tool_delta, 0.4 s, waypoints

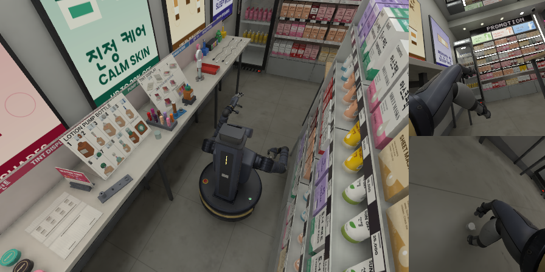R 677 1689 1296, 0 100 0, -55 0 83, 57, tips 15 13 124, 23 83 125, 7 86 125, -10 40 66, -21 39 59. L 313 1076 1469, 72 41 57, -7 85 -52, 96, tips 15 12 123, 21 -106 124, 4 -106 125, -13 -107 122, -28 -104 102. Base. Camera 1731, -2 72 69, 100 3 0

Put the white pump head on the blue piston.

R502500511500500497485t500510499i500491500m500490500r500500499l500500500 B500500500
